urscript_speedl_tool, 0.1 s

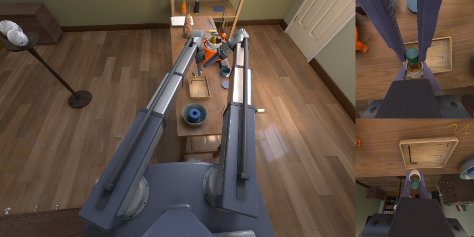R 185 626 750, -65 76 -1, -7 -7 -100, 21. L 144 680 749, 16 99 -1, 1 -1 -100, 38. Camera 1551, 0 87 49, 100 0 0

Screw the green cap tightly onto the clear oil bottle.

speedl(in_tool([0.000, 0.000, 0.000, 0.03, 0.00, 0.91]), a=5) # right
rq_move(254) # right
speedl(in_tool([0.000, 0.000, 0.000, 0.00, 0.00, 0.00]), a=5) # left
rq_move(165) # left
